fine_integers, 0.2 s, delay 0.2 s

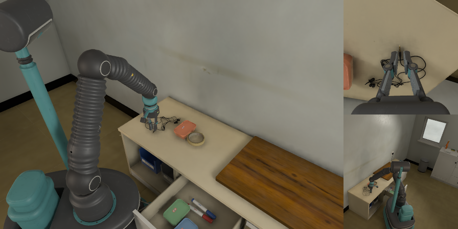R 301 406 431, 0 1 -100, -94 34 0, 12. Camera 399 -596 1282, 0 79 -61, 100 -4 -4
30088,40561,43123,-17984,25732,80,1198

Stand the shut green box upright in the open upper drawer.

30014,40404,42504,-18251,25567,64,1201
